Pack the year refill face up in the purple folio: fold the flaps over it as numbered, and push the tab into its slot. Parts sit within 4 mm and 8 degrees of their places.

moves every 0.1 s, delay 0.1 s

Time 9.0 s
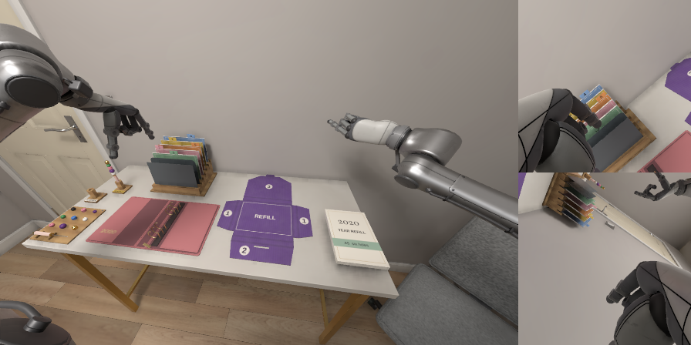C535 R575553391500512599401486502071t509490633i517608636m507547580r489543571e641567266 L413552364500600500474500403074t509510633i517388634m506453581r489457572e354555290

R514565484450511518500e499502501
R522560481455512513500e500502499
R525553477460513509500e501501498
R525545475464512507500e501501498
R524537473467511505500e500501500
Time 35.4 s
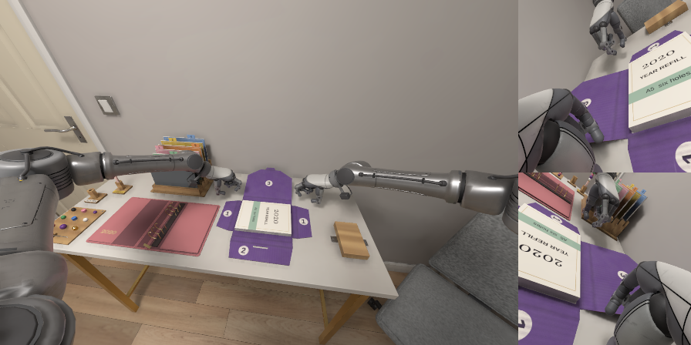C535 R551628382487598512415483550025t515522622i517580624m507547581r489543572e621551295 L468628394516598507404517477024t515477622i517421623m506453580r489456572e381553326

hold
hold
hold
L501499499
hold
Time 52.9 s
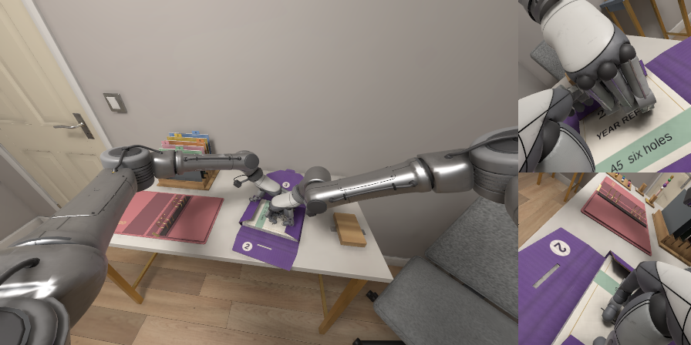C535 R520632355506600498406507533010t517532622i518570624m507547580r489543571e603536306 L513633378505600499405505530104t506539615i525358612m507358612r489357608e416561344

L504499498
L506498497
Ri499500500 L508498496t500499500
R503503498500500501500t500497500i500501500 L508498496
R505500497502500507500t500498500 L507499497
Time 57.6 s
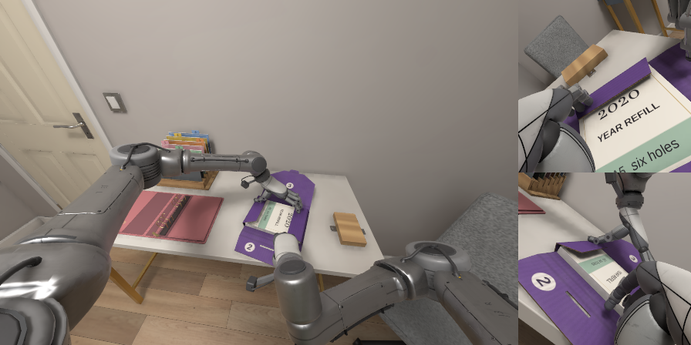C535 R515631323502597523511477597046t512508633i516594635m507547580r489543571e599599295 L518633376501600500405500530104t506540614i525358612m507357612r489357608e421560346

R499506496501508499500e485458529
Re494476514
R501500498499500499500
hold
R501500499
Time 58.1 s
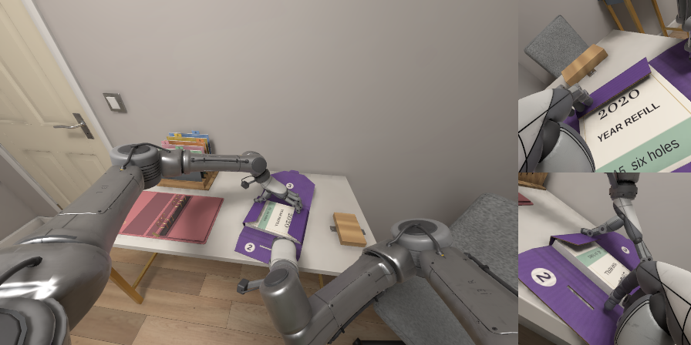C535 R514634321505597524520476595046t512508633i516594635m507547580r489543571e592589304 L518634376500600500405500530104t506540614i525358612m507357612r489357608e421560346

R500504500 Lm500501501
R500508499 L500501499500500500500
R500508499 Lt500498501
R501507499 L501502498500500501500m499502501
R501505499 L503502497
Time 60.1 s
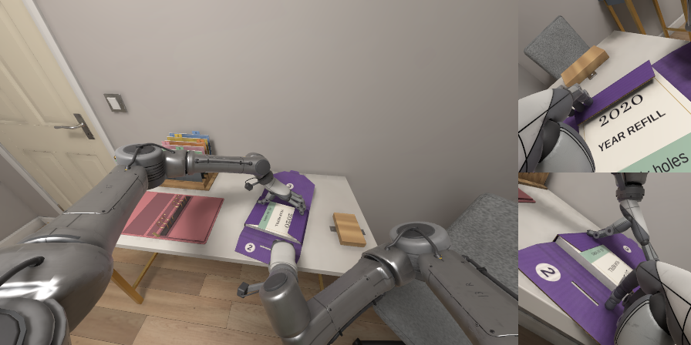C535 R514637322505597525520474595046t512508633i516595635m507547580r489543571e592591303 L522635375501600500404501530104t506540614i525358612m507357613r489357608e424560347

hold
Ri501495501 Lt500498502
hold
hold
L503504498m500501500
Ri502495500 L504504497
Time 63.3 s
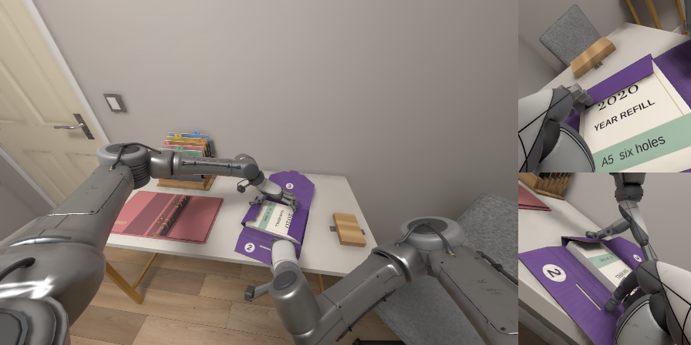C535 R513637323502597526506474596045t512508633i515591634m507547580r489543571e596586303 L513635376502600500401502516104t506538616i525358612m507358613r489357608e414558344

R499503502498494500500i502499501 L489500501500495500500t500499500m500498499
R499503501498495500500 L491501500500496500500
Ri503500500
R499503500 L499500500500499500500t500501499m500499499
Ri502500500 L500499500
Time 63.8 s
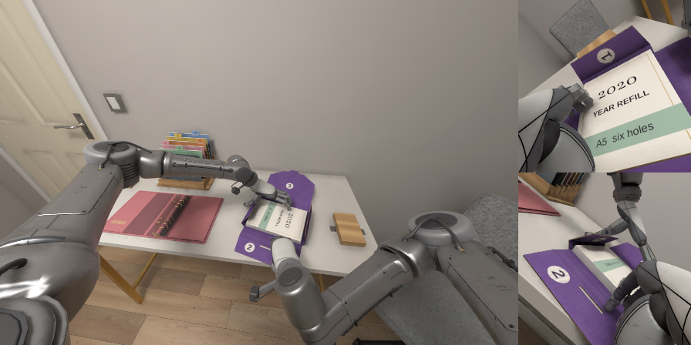C535 R513636324500597525499475597045t512508633i516592635m507547580r489543571e599583303 L508635377502600500400502508104t506537616i525358612m507358613r489357608e409556343

Ri502500500 Lt500502499
hold
Ri501500500 Lt500501499
hold
L500500500
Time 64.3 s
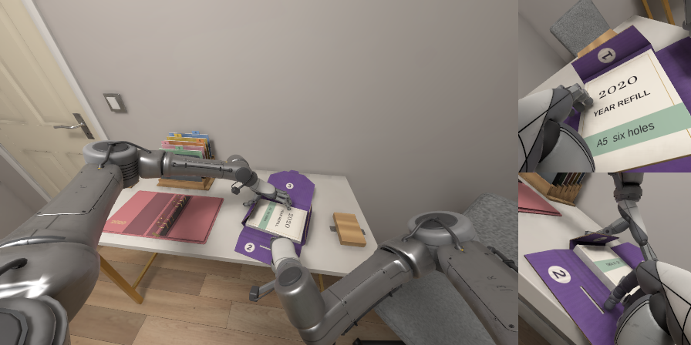C535 R513637324499597525499475597046t512508633i517593634m507547580r489543571e599583303 L508635377502600500400502508104t506539615i525358612m507357612r489357608e409556342

hold
hold
hold
R499502500499499500500i500500501 L498499499 B500500499
R496502500499498500500 L494499499500499500500 B500500495
R492502501499498499500 L488500500500497500500 B500500490
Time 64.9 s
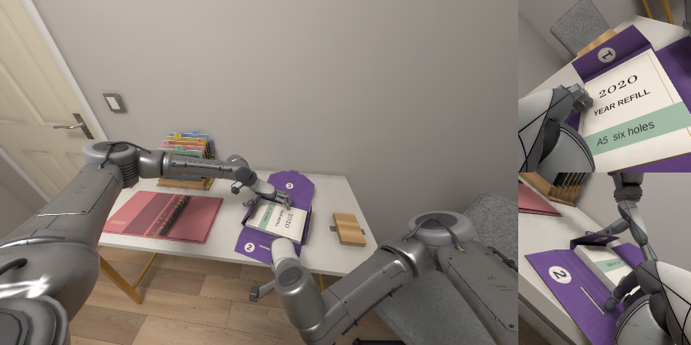C535 R512637324499597525498475597046t512508633i516593635m507547580r489543571e599583303 L507635377502600500400502508104t506539615i525358612m507357612r489357608e409556342

R489503501499497499500 L484500500500497500500 B500500485
R487503501499496500500 L481499500500497500500 B500500482
R486503501499496500500e492498505 L479499500500496500500 B500500481
R486503501498496500500e491495506 L479500499500496500500 B500500481
R487503501498496500500 L481500498500497501500 B500500482
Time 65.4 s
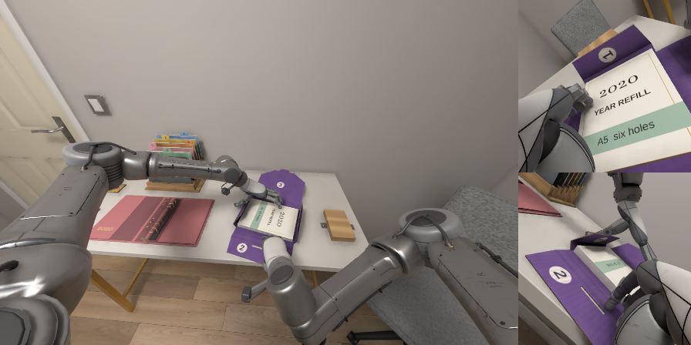C535 R506636325498597526492474596046t512508633i516594635m507547580r489543571e594582306 L498635378502600500400502501104t506539615i525358612m507357612r489357608e401555339

R490503501499497500500 L484499499500497501500 B500500485
R493503501499498500500 L489499499500498500500 B500500489
R496503500 L494499499 B500500493
R499503500498499499500i500500499
L500500500
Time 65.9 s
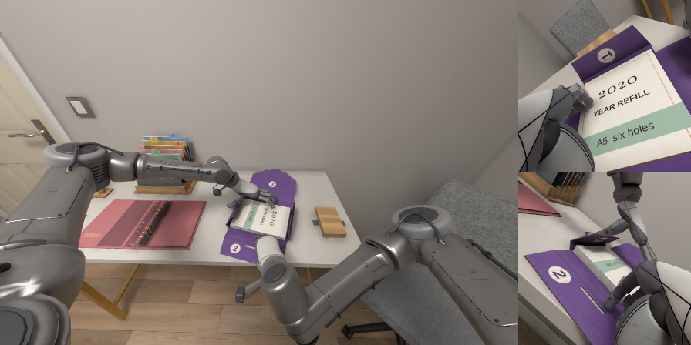C535 R502636325496597525488474596046t512508633i517594635m507547580r489543571e592582307 L491635377502600500400502498104t506539615i525358612m507357612r489357608e396554336

hold
R501502499
Ri499500501
hold
Ri499499501
hold
L501499499
hold
R501500499500500500500 L501496499500503499500
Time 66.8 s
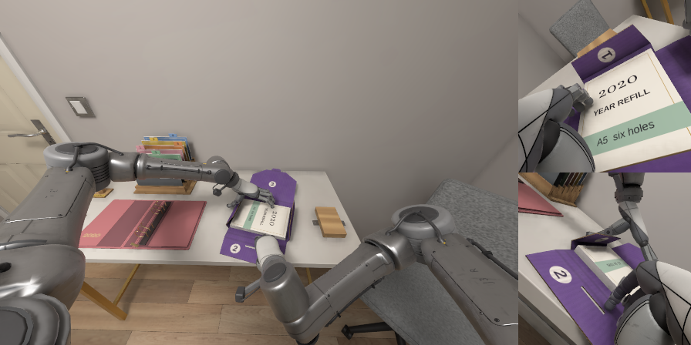C535 R502636325497597525488475596046t512508633i516594635m507547580r489543571e592581307 L491635378502600500400502498104t506539615i525358612m507357612r489357608e396554336

L502489498500509497500
L503484496499514494500
R500501499 L505481495499515493500
L509481496499515491500
Ri500500499 L515483496498513490500
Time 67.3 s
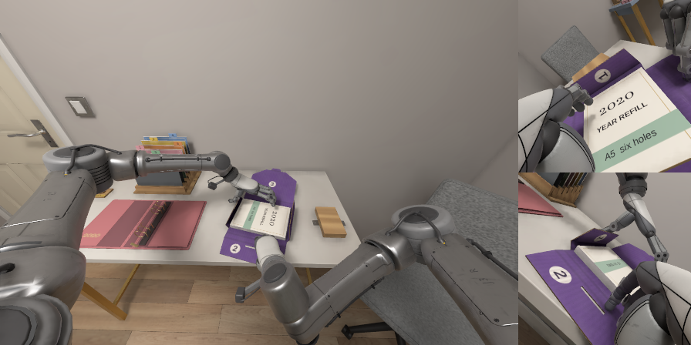C535 R501636325497597525488475596046t512508633i515594635m507547580r489543571e592582307 L493628376511599498402511518104t506539615i525358612m507357612r489357608e396556336

R501501499 L518487496497509489500
Ri501500500 L519492495497504490500
Ri501499500 L518497494497501491500e508513503
L516501495497500492500
L513504496498500494500
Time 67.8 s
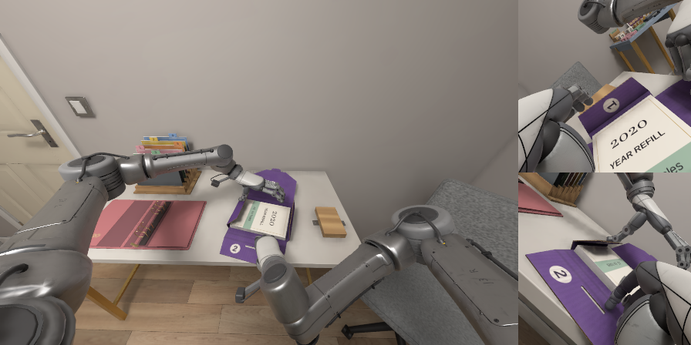C535 R502637325497597525488475596046t512508633i516594634m507547580r489543571e592582307 L503624374529595491409530528104t506539615i525358612m507357612r489357608e399563337

L508507497
Ri500499501 L505507497
hold
Ri501498501
L501500499500500499500
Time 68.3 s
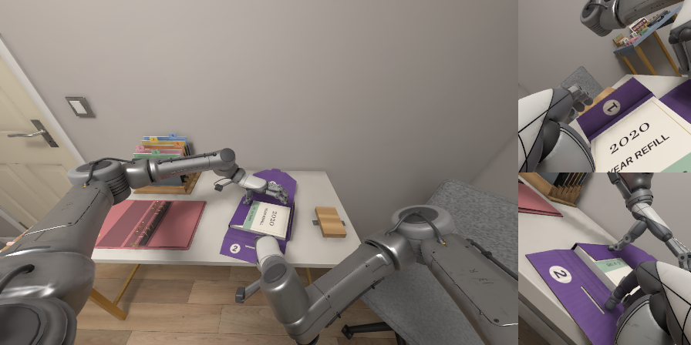C535 R502636325497597525488475596046t512508633i516594635m507547580r489543571e592582307 L506626373532594490410533527104t506539614i525358612m507357612r489357608e401567337

hold
hold
R505489498497501500500 L501501499
R511477496495502499500
R522475495494504499500i499500500e521479498 L501501498
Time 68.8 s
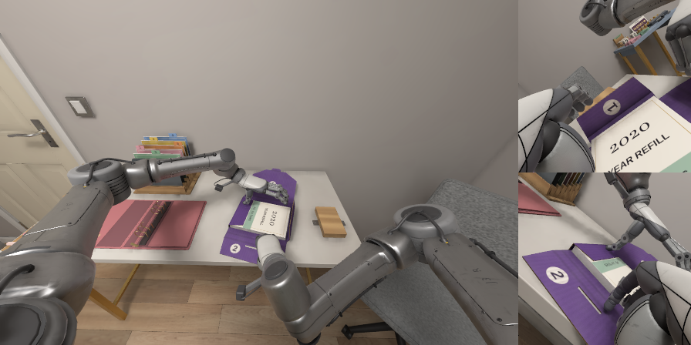C535 R503634325497597523489477597046t512508633i517593635m507547580r489543571e592581307 L506626373532594490410534527104t506540614i525358612m507357612r489357608e401567337

R531480495495504500500e528480492
R528487496496503500500i499501500e526485491
R520493497497503499500
R514495497498502499500
R513495497498502500500e515510488
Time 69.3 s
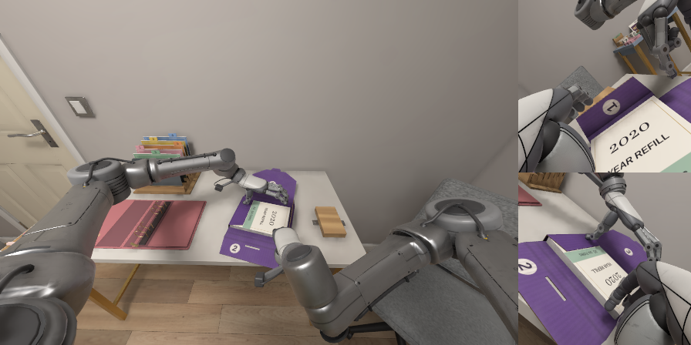C535 R515626322499599515495485599046t512508633i516593635m507547580r489543571e603573304 L506626373532594491410533527104t506540614i525358612m507357612r489357608e400567337

R511495497e515542477
R512495498499501500500e509584458
R521495503498503499500e509577455
R532494512497505499500e517531469
R529494523497505499500
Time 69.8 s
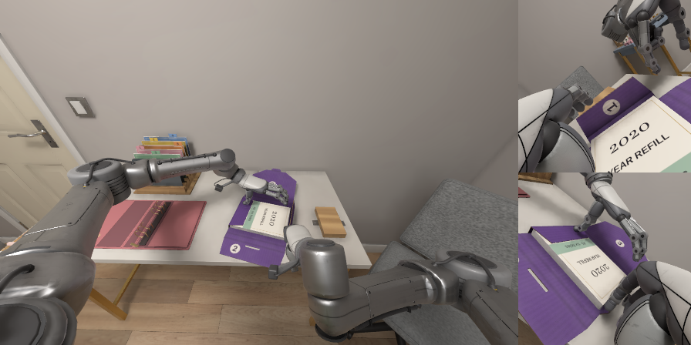C535 R522624322499599512497488599046t512508633i516593635m507547580r489543571e609598289 L506627373532594491410533527104t506540614i525358612m507357612r489357608e400567337

R520496531497504500500
R505497529
R490497519500501500500
R480499511
R476501507e478501515 L501502499500500500500
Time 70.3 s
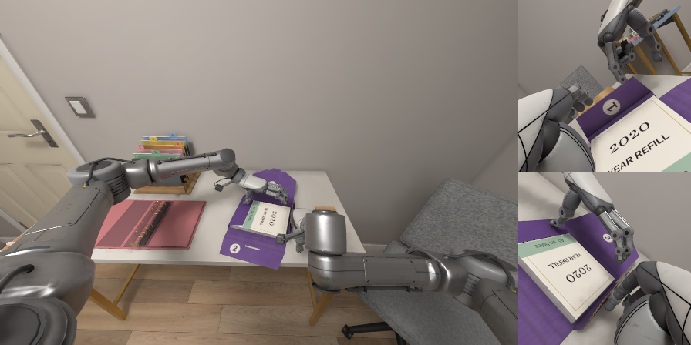C535 R528622335500600507503493600046t512508633i516593635m507547580r489543571e613595288 L506626373532594491410533527104t506540614i525358612m507357612r489357608e400567337

R477505506e479502513 L502504498500500503500
R480508505i501501499e482505509 L502506498501500506500
R484512504e486507505 L503509498503500510500
R489514502 L504512498504500513500
R494512500 L504514498504500515500
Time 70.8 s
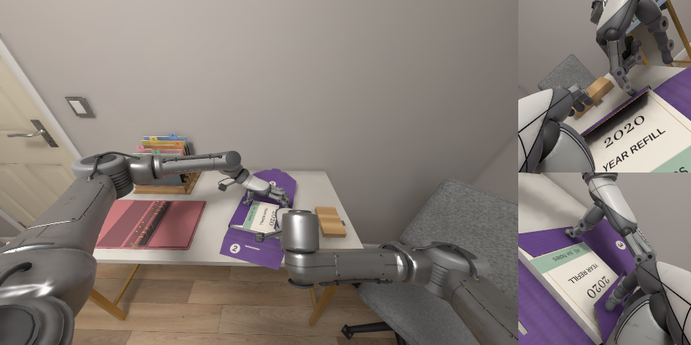C535 R517626339500600507503493600046t512508633i516594634m507547580r489543571e602597294 L506630373519598494406520528104t506540614i525358612m507357612r489357608e403563339

R498509500 L503515498504500516500e522485511
R499504499 L502512498503500512500
R500501499i500500501 L501506498502500505500t500500501
Ri500499501
hold
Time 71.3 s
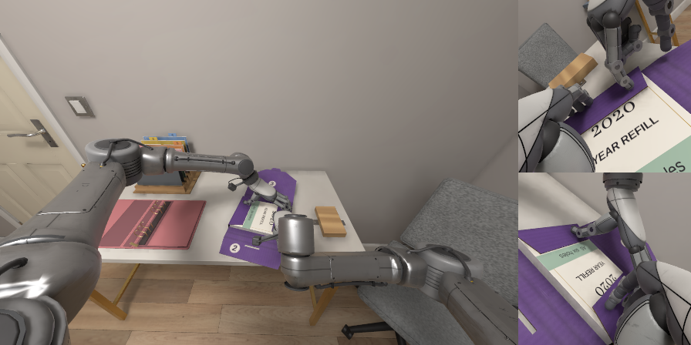C535 R516629339500600507503493600046t512508633i516594634m507547580r489543571e601599294 L506634373499600501404499529104t506539615i525358612m506357612r489357608e411555343

hold
R497500500
R493500502 Lm500501501
R490499502
R490499502
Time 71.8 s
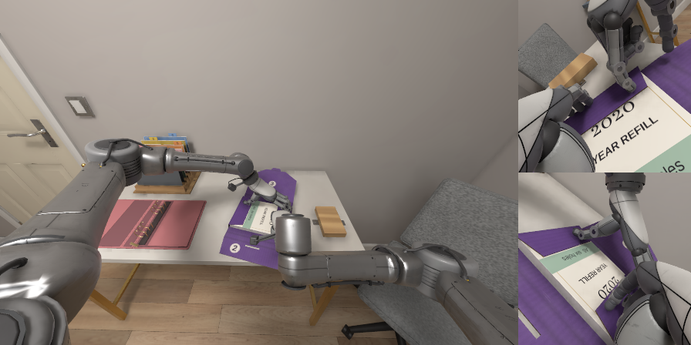C535 R514629340500600507503493600046t512508633i516594635m507547580r489543571e599599295 L506634373499600501404499529104t506539615i525358612m506357612r489357608e411555343

R491501502 Lt500500499
R493502501
Lm500501501
R502500499
R505500498 L499502499
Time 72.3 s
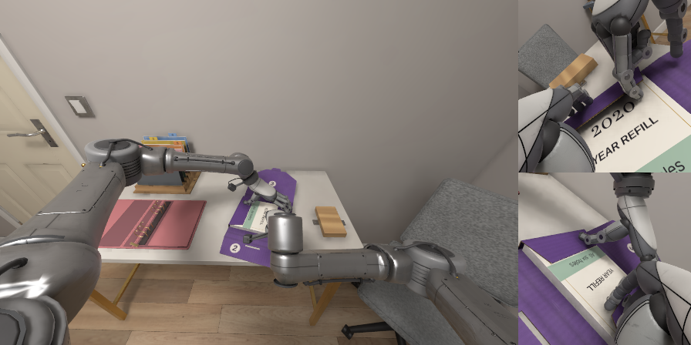C535 R511629341500600507503493600046t512508633i516594635m507547580r489543571e595600297 L507634373499600501404499529104t506540614i525357611m506357612r489357608e411555343

R506499498
R506499498
R506500498e506496498 L499502499m500502502
hold
R503500499i498499499 Lt500499500i500502502m501504502
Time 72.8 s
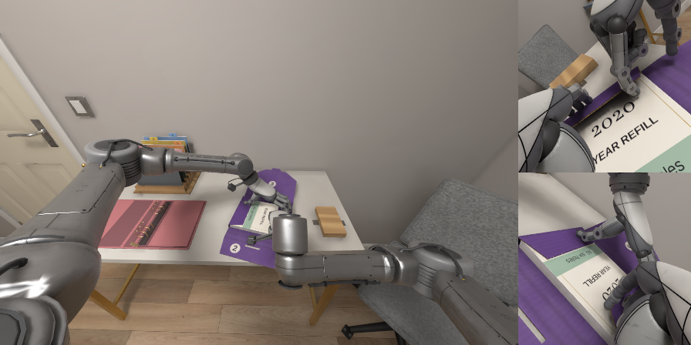C535 R513630340500600507503493600046t512508633i518594635m507547580r489543571e598600295 L507634373500600501404500529104t506539614i525356610m506355611r489357608e411556343

R502500499
Lm501505503
Ri498499500 Li500503503m500505503
Rt500501499i498497499 Li500504503m500506503
R497499500t501505495i499494495 L499504499
R491498500t502508492i499491491 L499505499500500502500i500504503
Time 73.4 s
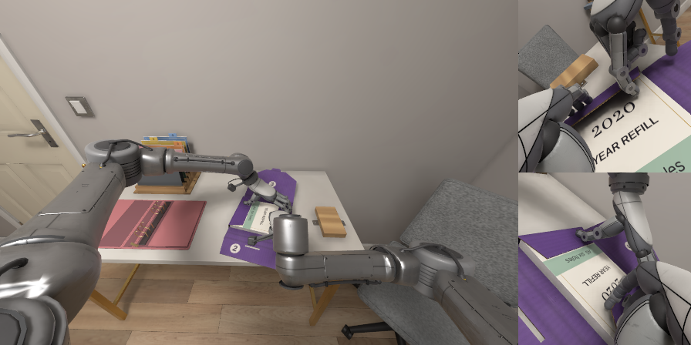C535 R513630340500600507502493600046t512508633i517594634m507547580r489543571e598599295 L507634373500600501404500529104t506539614i525356611m507355611r489357608e411556343

R490492497501501500500t503509491i500490491 L499505499m500506503
R492486492502502500500t502509494i500495495 L500506498500500502500i500503502
R493486486504503500500t500502497i500496498 L501506498i500503502m500505504
R494490481506504500500t500500498i500497499 L502506498500500502500
R494498476507505499500t500499499 L502506498
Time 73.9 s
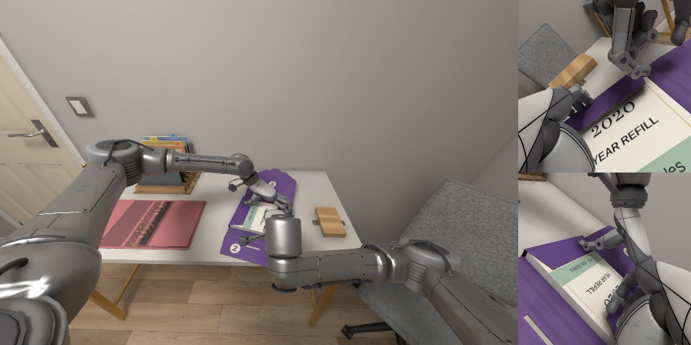C535 R509625338500599511505489599028t515520623i516582624m507547580r489543571e593600298 L507634373499600501404499529104t506540614i525359613m507358611r489357608e412556343

R493504472508506499500t500501500e484508501 L503506497i500501501
R492509472509505499500t500503500i500499500e487477518 L504506497
R493512474510504499500i500497500m500500499e482429542 L504506497i500499500m500503503
R496514480511503499500t500499500i500499500m499500500e468409547 L504506498t500499501
R499514486511502498500t500499500e454416537 L504506498i500499500m500502503
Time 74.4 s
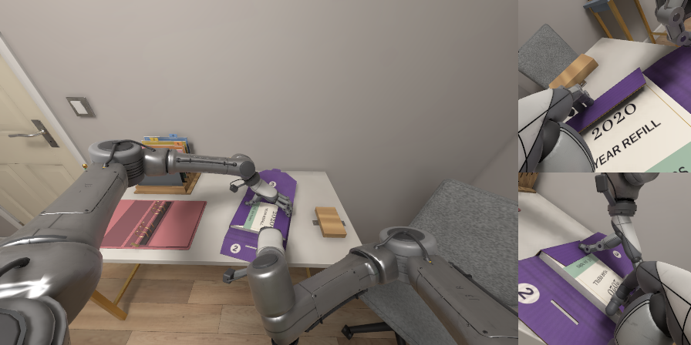C535 R504628325503596527513473595026t515521622i517579623m507547580r489543571e585590307 L508635373499600501404499529104t506540614i525359613m507359613r489357608e412556344

R502509492507501498500t500501500i500501500e465448520
Re486478507 Li500500499m499500503
Rm501500500 Lm499500502
hold
Lm499501502
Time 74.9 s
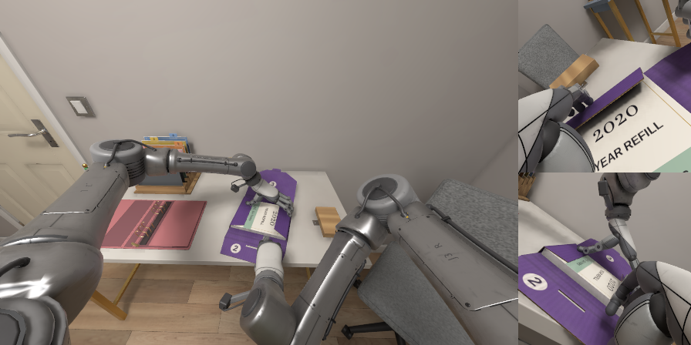C535 R505632321505592538514462591025t515521622i517579623m506547580r489543571e572567317 L509635373500600501404499529104t506540614i525358612m507359613r489357608e414556344

Lm499501502
R500500500
R501500501 L501505498i499501501
hold
Li500501502m499502502
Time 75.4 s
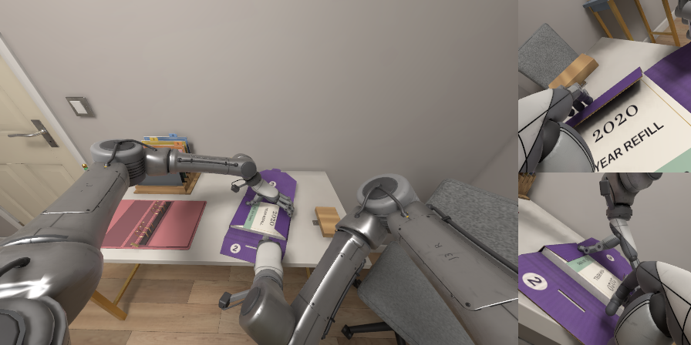C535 R504632322506593537514462592025t515522622i517579623m507547580r489543571e571567317 L509635373499600501404499529104t506540614i525357611m507357612r489357608e413556344

Li500502502
hold
R502496502497497500500t500503500i500497500 L500504498
R505490507492492500500t501506500i500495500 L500502498499500500500
R508485511488487501500t501509500 L499500499499500499500m500503502
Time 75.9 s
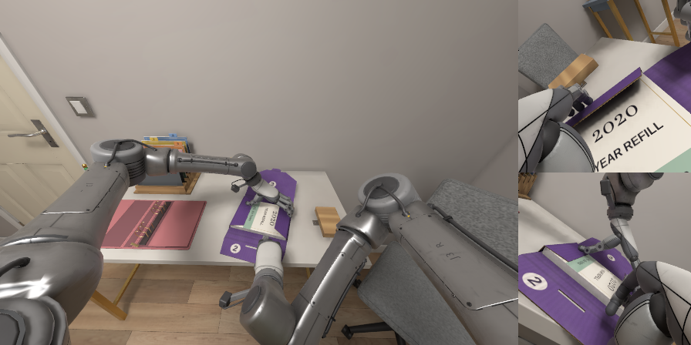C535 R504631322505593536513464592024t515522622i517578623m507547580r489543571e573566317 L509635372499600501404499529104t506540614i524357611m506357612r489357608e413556344

R508483513488484501500t501504500i501495500e544456493 L498499499499500499500
R508485513491482500500t501504500i501495500e541458489 L498498499m500502501
R508488513494481500500i500498500 L497497500
R508491514496480500500t501508498i501493497m500500497r500500498 L496497500i501500500
R508492515497480500500t500501500i500499500m499500500r500500501 L496498500500500499500t500499501m500501500
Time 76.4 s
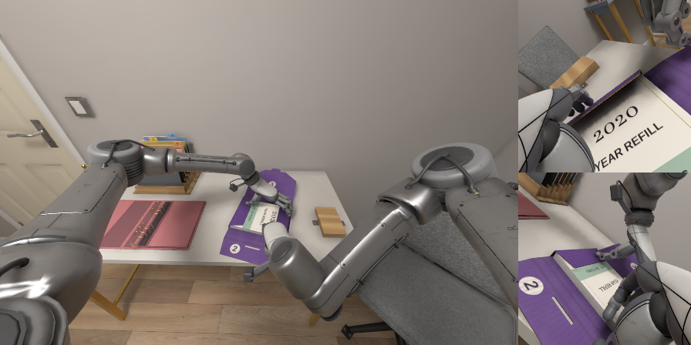C535 R508625328498598519485481597012t516530622i518571623m507547580r489543571e592546312 L508634372500600500404500529104t506539615i525358612m506358613r489357608e412556343

R508493515498480500500t500503500i500497500r500501500e530479483 L497498500
R508494515498480500500t499498501i499502502r500500501 L497498499i500499500
R507495515498480499500 L497498499m501501500
R507495514498480499500 L498499500
R506497513498480500500m500501500 L498500500m501501500
